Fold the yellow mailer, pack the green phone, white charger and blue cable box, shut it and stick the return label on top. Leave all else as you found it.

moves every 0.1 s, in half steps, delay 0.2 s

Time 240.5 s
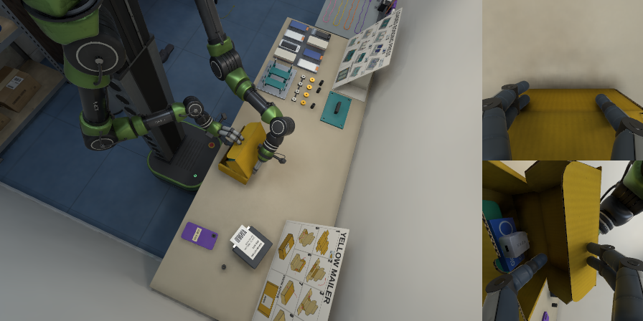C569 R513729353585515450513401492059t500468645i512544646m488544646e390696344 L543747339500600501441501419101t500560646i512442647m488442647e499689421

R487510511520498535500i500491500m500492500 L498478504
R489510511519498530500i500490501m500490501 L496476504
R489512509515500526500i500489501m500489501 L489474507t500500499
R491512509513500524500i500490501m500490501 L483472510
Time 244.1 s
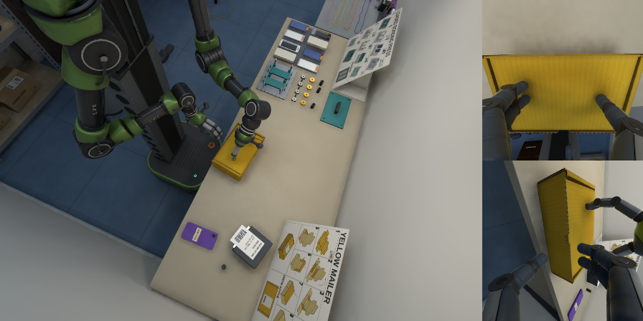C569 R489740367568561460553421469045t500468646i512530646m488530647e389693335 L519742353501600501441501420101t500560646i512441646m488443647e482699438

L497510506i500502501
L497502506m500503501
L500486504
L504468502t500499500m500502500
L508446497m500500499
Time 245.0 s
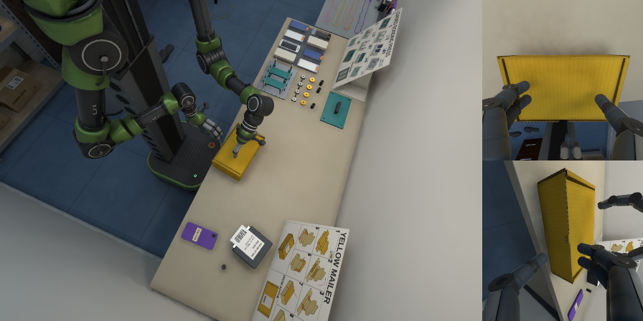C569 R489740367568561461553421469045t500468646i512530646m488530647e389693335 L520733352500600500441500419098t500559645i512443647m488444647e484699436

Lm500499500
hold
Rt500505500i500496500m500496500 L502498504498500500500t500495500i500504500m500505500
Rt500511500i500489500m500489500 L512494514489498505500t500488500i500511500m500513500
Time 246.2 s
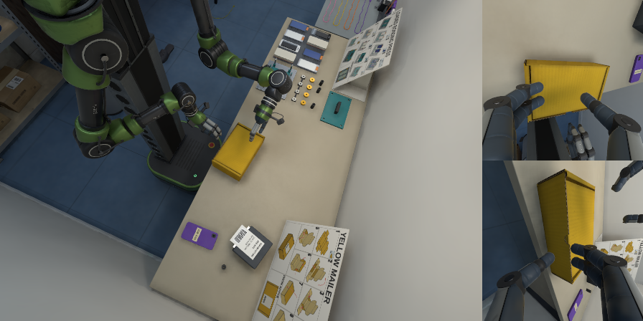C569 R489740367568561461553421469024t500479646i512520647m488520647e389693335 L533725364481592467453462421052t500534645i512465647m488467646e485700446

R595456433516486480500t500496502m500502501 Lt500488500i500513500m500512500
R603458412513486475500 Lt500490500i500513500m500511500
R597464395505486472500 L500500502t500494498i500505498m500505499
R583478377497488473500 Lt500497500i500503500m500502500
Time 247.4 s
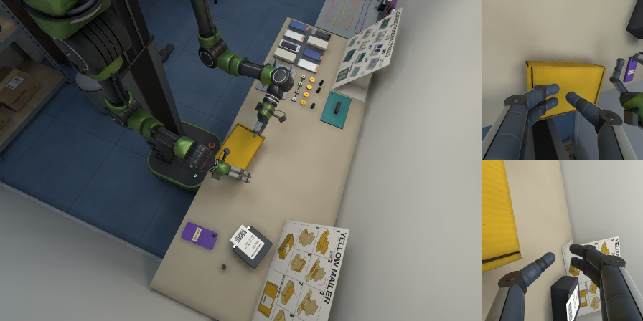C569 R521733312590536476531408477022t500480646i512519647m488519647e405700371 L534725364480591465454459421011t500514645i512486647m488487646e485701447

R452534361485506494500
R437536368484506496500
R428536375486508496500
R432530395488508497500
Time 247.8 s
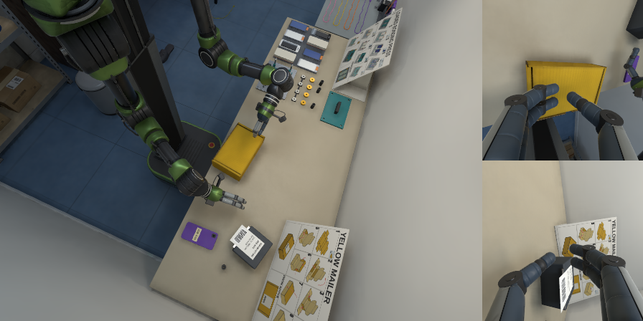C569 R515738287591530471526405484022t500480646i512519647m488519647e415702369 L534725364480591465454459421012t500515645i512486647m488487646e485701447

R447524421490506497500
R467514456494504499500
hold
R496500498
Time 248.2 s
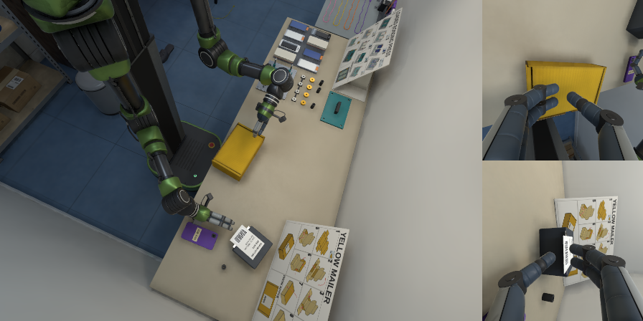C569 R505743269591525466523403490022t500480646i512519647m488519647e421703364 L534725364480591465454459421012t500515645i512486647m488487646e485701447

hold
hold
hold
R506500499
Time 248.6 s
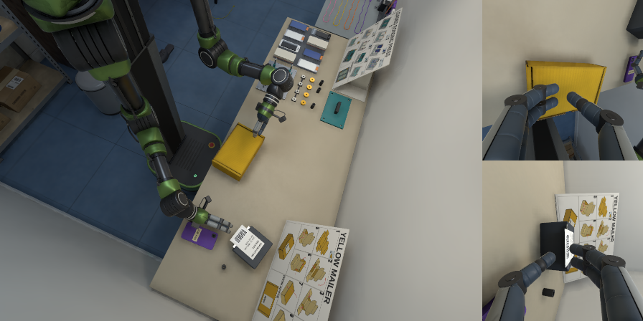C569 R504744267590525465524403491022t500480646i512519647m488519647e422703363 L534725364480591465454459421012t500515645i512486647m488487646e485701447

R515500496
R529500491500498500500
R538500486
R538500486
R534500488
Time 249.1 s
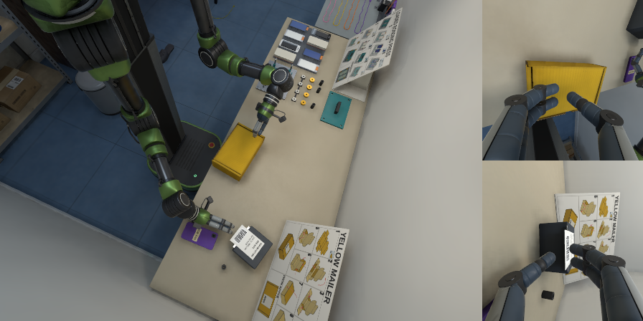C569 R506744267590525466524403491022t500480646i512519647m488519647e422703362 L534725364480591465454459421012t500515645i512486647m488487646e485701447

R523498493
R515498496
R508498499
hold
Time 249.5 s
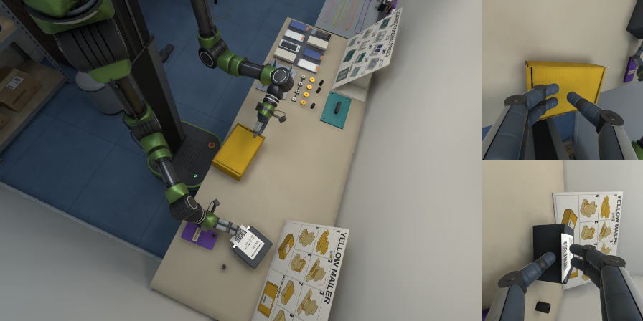C569 R512745264591526466524403491022t500480646i512519647m488519647e425703357 L534725364480591465454459421012t500515645i512486647m488487646e485701447

hold
hold
R498498502t500505500i500496500m500496500
Rt500506500i500495500m500495500
Rt500506500i500495500m500495500
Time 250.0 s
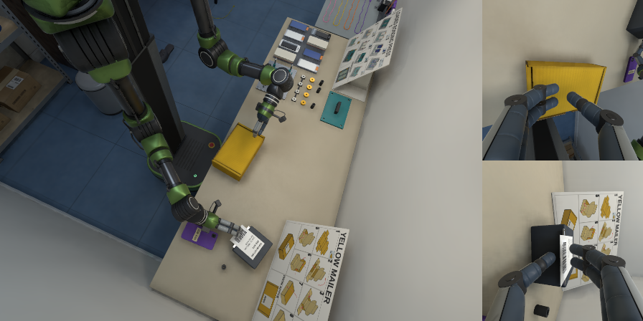C569 R514745264591526466524403491022t500480646i512519647m488519647e425703356 L534725364480591465454459421012t500515645i512486647m488487646e485701447

Rt500506500i500495500m500495500
Rt500506500i500495500m500495500
Rt500506500i500495500m500495500
Rt500506500i500495500m500495500
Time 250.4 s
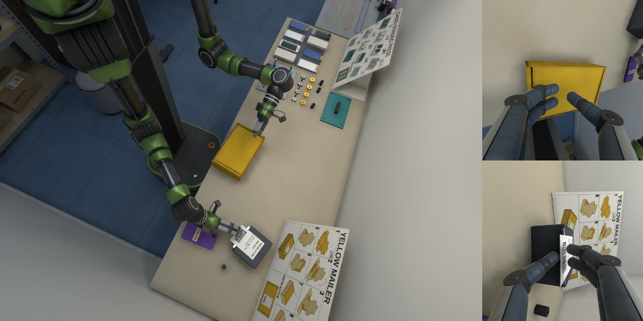C569 R514745264591526466524403491010t500487646i512514647m488514647e425703356 L534725364480591465454459421012t500515645i512486647m488487646e485701447

Ri500495500m500495500
Ri500495500m500495500
Rt500504498i500497499m500497499
Rt500509495i500494497m500494497
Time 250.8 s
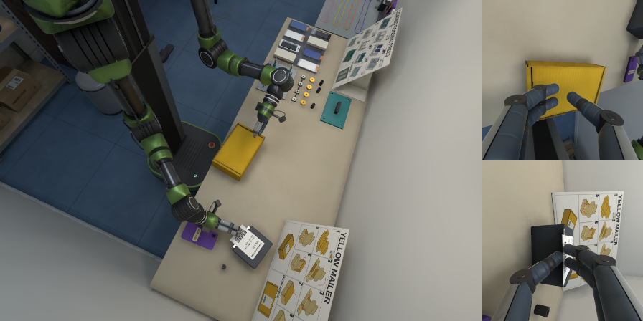C569 R513745264591526466524403491000t500493646i512509647m488509647e425703356 L534725364480591465454459421012t500515645i512486647m488487646e485701447

Rt500514492i500491495m500491495
R498496502
R496482504t500513493i500489495m500490495
R493462505t500513494m500490496
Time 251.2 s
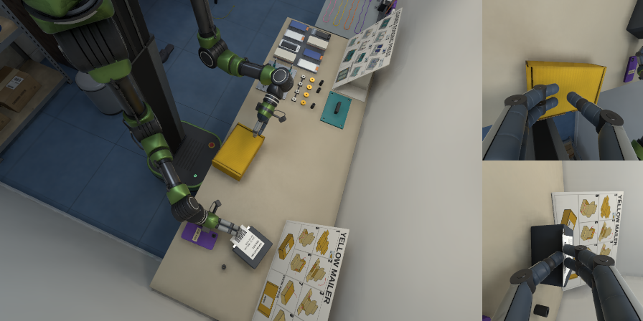C569 R514744264591525466524403491000t500494645i512508647m488508647e425703356 L534725364480591465454459421012t500515645i512486647m488487646e485701447

R487436507
R483416508t500511495
R481406508
R481406508t500509496i500491496m500491496
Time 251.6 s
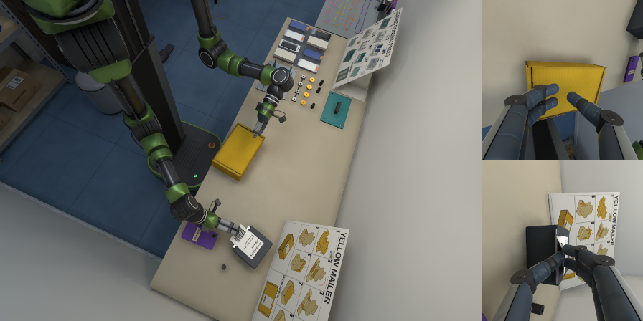C569 R513741264591526466524403491000t500496644i512508646m488507646e425703357 L534725364480591465454459421012t500515645i512486647m488487646e485701447

R483420508t500511495i500490496
R485438506
R491464505
Rt500507497i500492497m500493497
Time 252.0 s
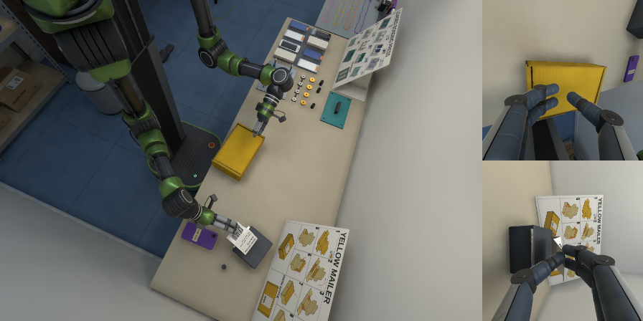C569 R510724265590526466524403491000t500496645i512508646m488507646e424703359 L534725364480591465454459421012t500515645i512486647m488487646e485701447

hold
hold
hold
R505496527500498500500
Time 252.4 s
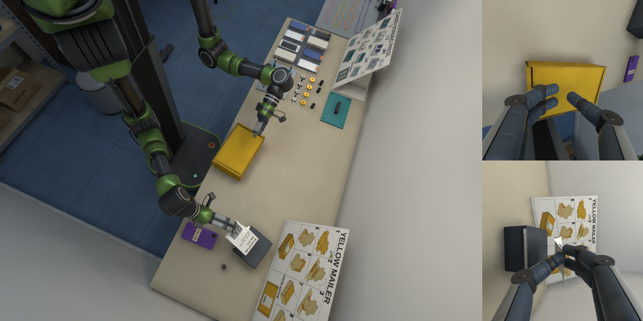C569 R509720266590526466524403491000t500495645i512508647m488507646e424703359 L534725364480591465454459421012t500515645i512486647m488487646e485701447

R512492554
R523490595500496500500
R532486623498494500500
R533486643498492500500
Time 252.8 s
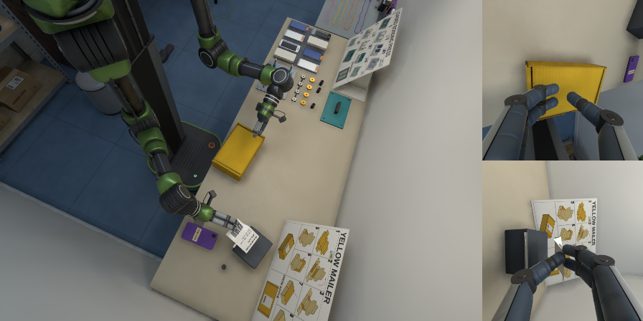C569 R509720267591526467524403491000t500495645i512508647m488507646e422703361 L534725364480591465454459421012t500515645i512486647m488487646e485701447

R533486649500492500500i500491496
R523492650500492498500t500509496m500492496
R511498648500492498500t500510495i500489495m500491496
R495504646500492498500
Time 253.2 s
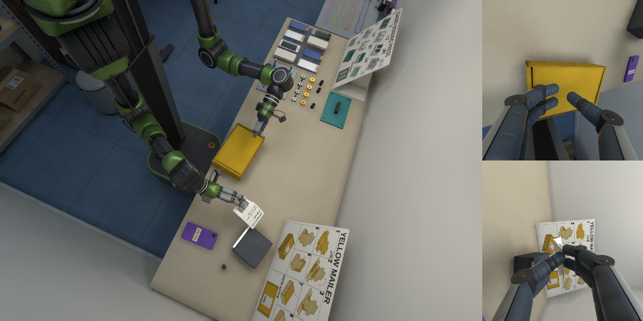C569 R515717291592526469525403492000t500495645i512508647m488507646e413702371 L534725364480591465454459421012t500515645i512486647m488487646e485701447

R481510647500492500500
R472514648500492500500
R466518647500492500500
R467518645500492498500
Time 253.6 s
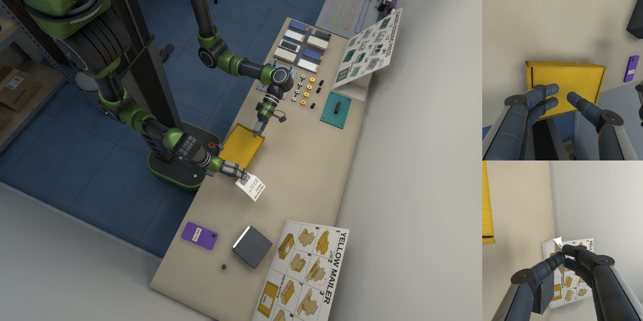C569 R516718317593526473525403493000t500495645i512508646m488507646e396697376 L534725364480591465454459421012t500515645i512486647m488487646e485701447

R467516641500492498500t500507497i500491496m500493497
R471514621500492498500t500508497i500490496m500492497
R477510596t500509496i500489495m500491496
R485508559500496500500t500508496i500490495m500492496
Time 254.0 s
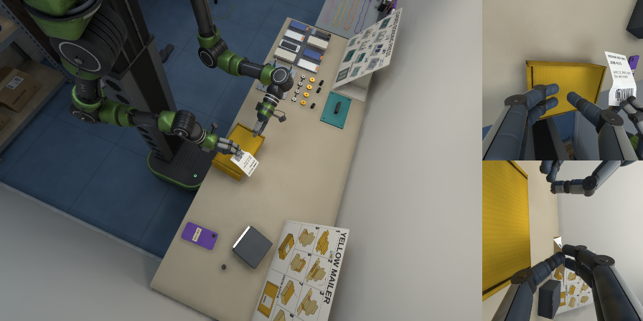C569 R511721342594526476525403494000t500495645i512508646m488507646e377691365 L534725364480591465454459421012t500515645i512486647m488487646e485701447

Rt500507497i500492496m500493497
hold
hold
R498498504502498500500
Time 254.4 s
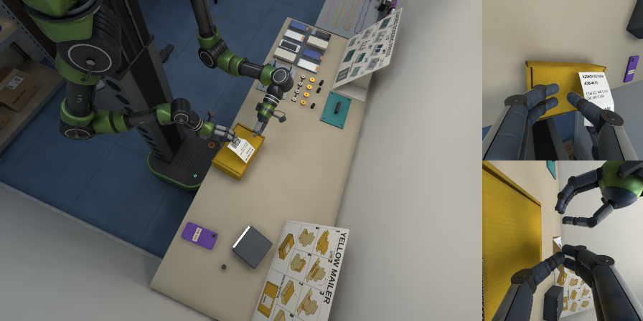C569 R508722354594525479525403495000t500495645i512507646m488507646e375689350 L534725364480591465454459421012t500515645i512486647m488487646e485701447

hold
hold
hold
R500510502
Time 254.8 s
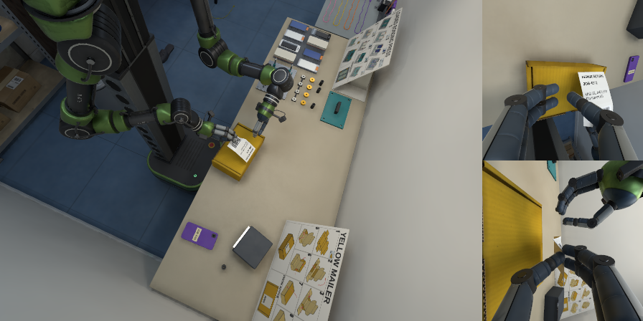C569 R508722355595526480525403494000t500495645i512508646m488507646e374689350 L534725364480591465454459421012t500515645i512486647m488487646e485701447

R500522504500502500500 L498500500
R498538504502502504500 L491504491
R495544505505502509500 L481510478
R491548507510500517500 L467520458
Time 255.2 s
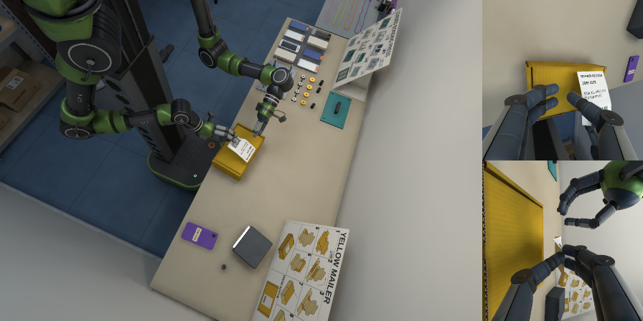C569 R508724355594526480525403494000t500495645i512508646m488507646e375689350 L534725364480591465454459421012t500515645i512486647m488487646e485701447

R489546509513500524500 L456528442
R487540509519500530500 L450532432500502500500
R485534508520500535500 L450532432
R487522509518500532500 L460534447
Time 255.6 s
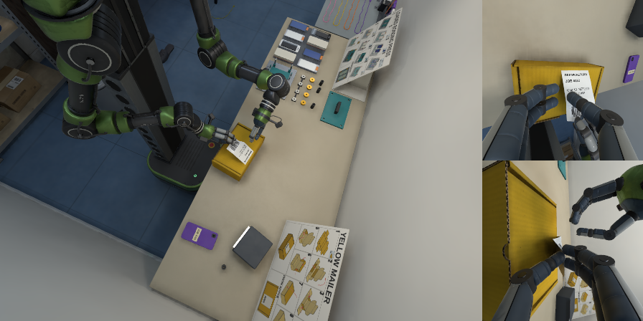C569 R507731356593532480531405490000t500495645i512508646m488507646e376690352 L530727359480591465453459421012t500515645i512486647m488487646e484701446

R491514509515498526500t500508496i500490496m500492496 L472534464
R495508505t500510496m500491496 L484534480
Rt500506498i500492497m500493497 L489534489
L493534493
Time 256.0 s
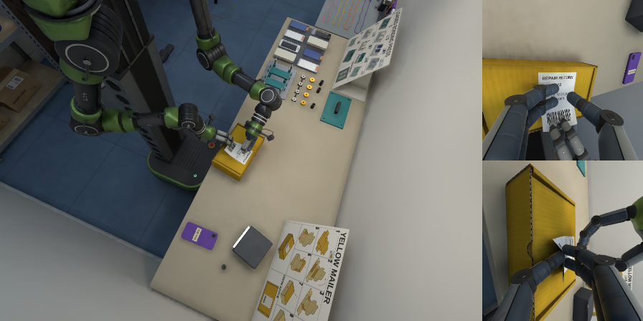C569 R505738357584553485550416480000t500495645i512508646m488507646e381693356 L522734348479592465453460422012t500515645i512486647m488487646e483700443

Rt500506497 L493534495
Ri500492496 L495528495
L495522495m500498501
L494520497i500496502m500496502
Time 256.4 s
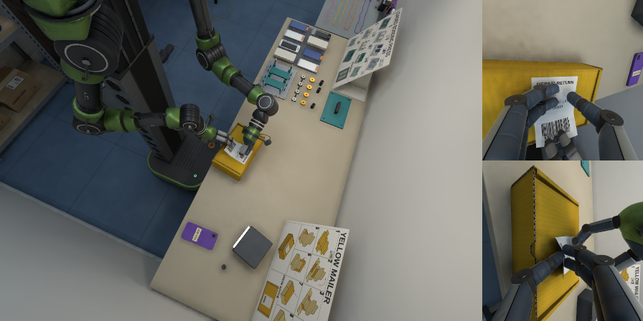C569 R504738357582555487552417479000t500495645i512508647m488507646e381693357 L521740346479591465453459422010t500515645i512487646m488488646e483700443

R498498502t500508496i500491496m500492496 Li500494503m500494503
Rt500510496m500491496 Li500492503m500493503
Rt500511495i500489495 Li500491504m500491504
Li500490504m500490504
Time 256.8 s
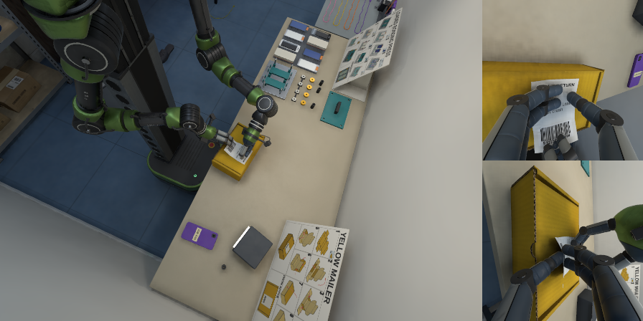C569 R504738357582555486552417479000t500495645i512507646m488507646e382693357 L521741345480591465453459422006t500515645i512492644m488491644e483700443

Rm500490496 Li500489505m500489505
Li500487505m500488505
Rt500508497i500492497m500493497 Li500486505m500487505
R498492502t500503499i500497499m500498499 Li500486505m500486505
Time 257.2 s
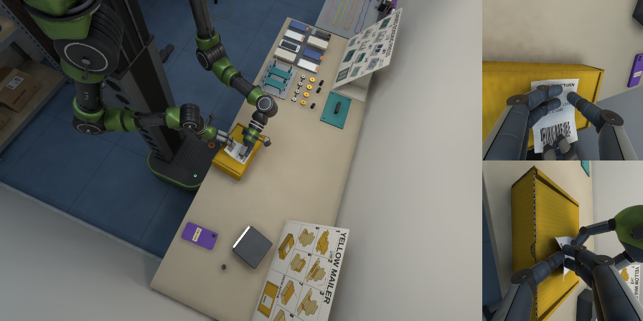C569 R504738357582555486552417479000t500495645i512507646m488507646e382693357 L521741345480591465453459422007t500515645i512491644m488491644e483700443

R498486502t500499500i500501500m500501500 Li500485505
R498482500t500498500i500502500m500502500 Li500484506m500485506
R498482502t500497500i500504500m500503500 Li500484506m500485506
R487486507t500497499i500505500m500505500 Li500483506m500484506
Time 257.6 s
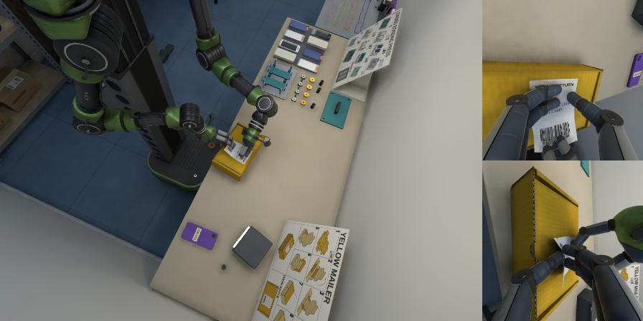C569 R504738357582555486552417479000t500494646i512508647m488508647e382693357 L521741345480591465453459422008t500515645i512490645m488490645e483700442

R476490515t500489498i500510500m500510500 Li500483505m500483506
R457492525t500489498i500507500m500508500 Li500482505
R439494535t500491497 Li500481505m500483505
R429500540t500496497i500502500 L498520502
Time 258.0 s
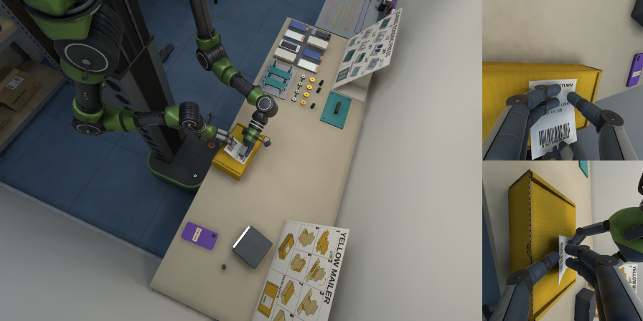C569 R504736358582555486552417479010t500486647i512513647m488512646e381693356 L521741345479591465453459422009t500515645i512489646m488488646e483700443

R427508542502500502500 Li500480506m500481506
R444522532t500502500
R465538522t500504501 L498522504502500502500i500480505m500481505
R485554510 Li500480505m500481505
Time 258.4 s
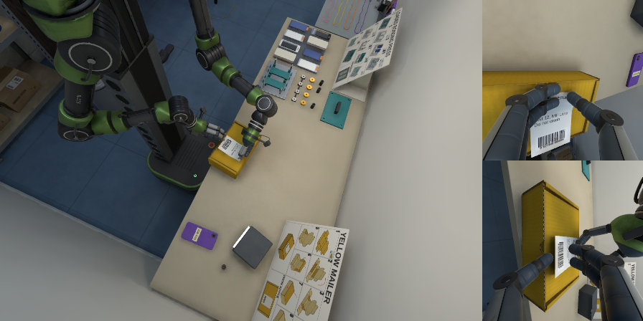C569 R493736364582555486552417479024t500477644i512518647m488518647e373688346 L521740345480591464453459422010t500515645i512488646m488488646e483700442

R498564504
R506568499
R511564495 Li500479505m500480505
R515550492
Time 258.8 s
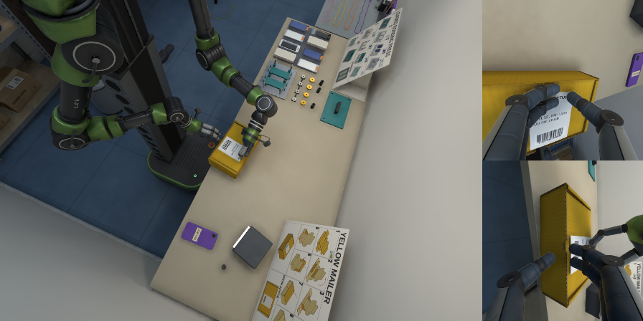C569 R488742367582555486552417478021t500480645i512518647m488518647e373686339 L520740344480591464453459422010t500515645i512488646m488488646e483700443

R520532488
R522516488m500504502 Li500478505m500479505
R523506489m500507503
Rm500511504
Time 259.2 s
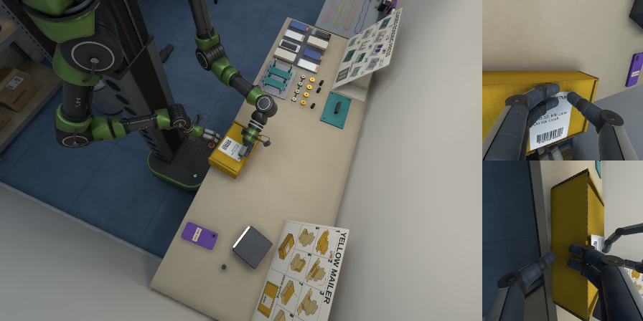C569 R490753366582555486552417478018t500481645i512518647m488512644e374688342 L520740344480591464453459422011t500515645i512487646m488487646e483700442

Rm500513505
Rm500515506
Rm500517506
Ri500502501m500519507
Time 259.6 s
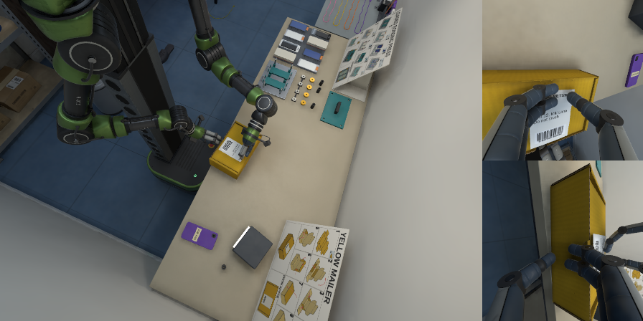C569 R491753365582555486552417478016t500481645i512517646m488509643e375688345 L521740344480591464453459422012t500515645i512485647m488486647e483700442

Rm500521506
R512502497m500522507 L491524509
R510502499i500501500m500524506 L484526512
R504500502m500525507 L474526517
R500500504m500526507 L465526522502500502500
R500500504500498500500m500527506 L457526527i500481504
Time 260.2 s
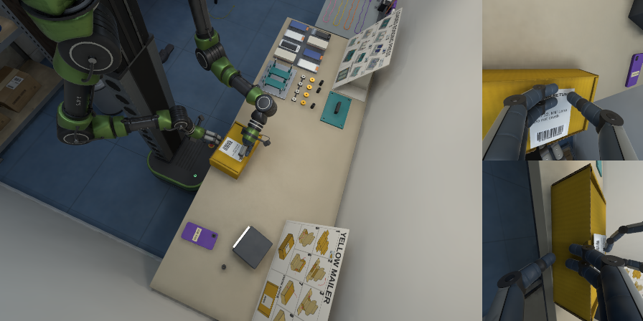C569 R491754365582555486552417478017t500481645i512518647m488511644e375688344 L520740345481591464453459422013t500515645i512485647m488485647e483700443

R502498504m500527505 L448528534i500482504
R504498502m500528506 L439528539i500484504m500483504
Rm500531506 L435530541505500507500m500484504
Ri500502501m500533507 L431532540i500488504
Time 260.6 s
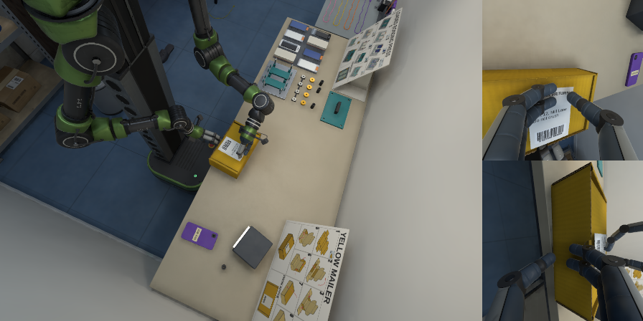C569 R490754365582556486552418478018t500481645i512518647m488512645e374687341 L519740345483591462452459423015t500515645i512483647m488484647e480701446

Rm500534506 L437532535i500491503m500488503
R514500500 L457528527
Rm500524503 L461528526502500504500i500488504m500487504
Rm500523503 L461526524i500488504
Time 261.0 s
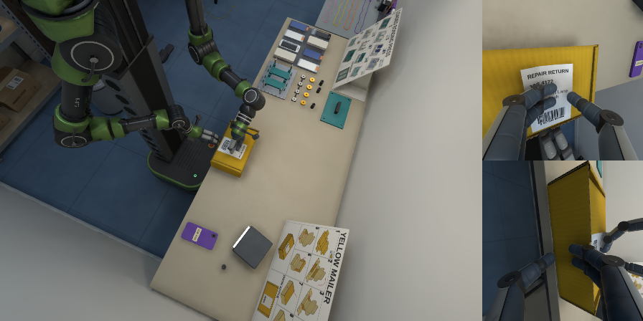C569 R488754366582555486552417479022t500481645i512518646m488521648e374687341 L509740351483591463452459422014t500515645i512483647m488483647e474703452

Rm500522503 L461526524
Rm500521503 L465524522i500487504
Rm500520503 L472524519502500502500m500486504
Li500487504m500486505
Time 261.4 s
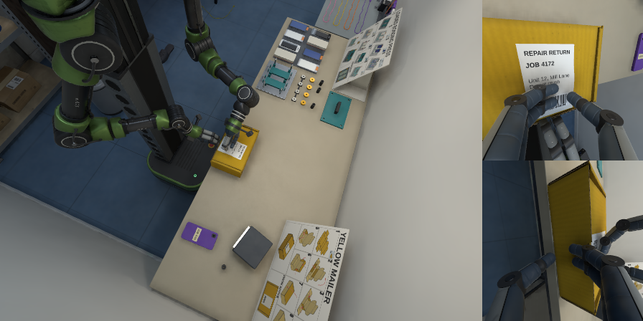C569 R488754366582555486552417479022t500481645i512518647m488522648e374687341 L504741354483591463452459422012t500515645i512485647m488485647e470703457

Rm500519503 L489520509
Rm500518503 L493500507505500507500
L500478504505500509500
Rm500516503 L522468488505500509500
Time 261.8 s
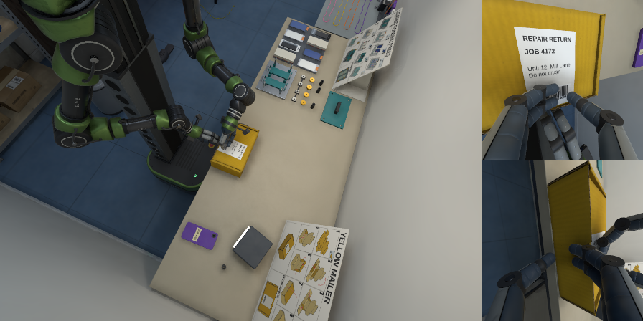C569 R488754366582555486552417479022t500481645i512518647m488521648e374687341 L500741356483591462452459423012t500515645i512486647m488486647e468703460

Rm500509501 L547470473i500493501m500491501
Rm500497499 L567480462i500507497m500505497
Rm500490498 L576490457i500511496m500511496
Rm500486497 L574498456i500511497m500512496
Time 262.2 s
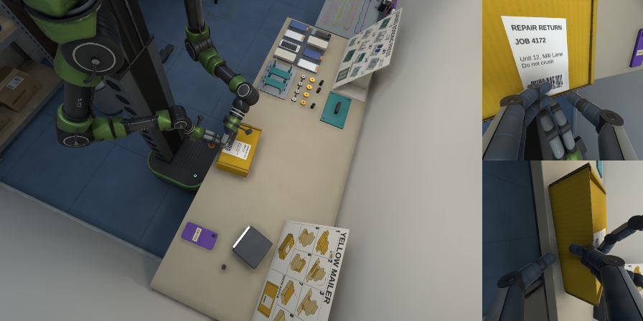C569 R490754365582555486552417479029t500481645i512518647m488535650e374688342 L503737355480591465453459421024t500515645i512474651m488473651e471703456

Rm500487497 L565506463
L541520477
Rm500495499 L519530490
L504532500
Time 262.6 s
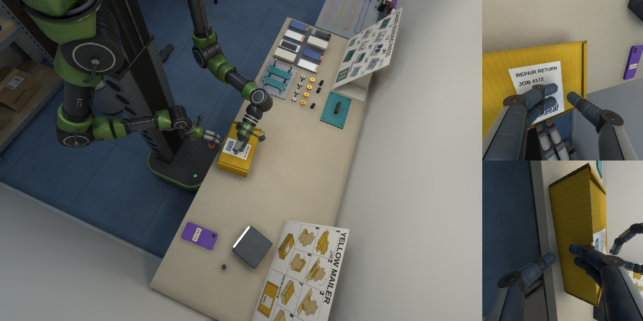C569 R490754365582555487552417479023t500481645i512518647m488523648e374688343 L516736347479591465454459421013t500515645i512485647m488484647e480701446

L500528504
L498518504
L498514502
Li500496501
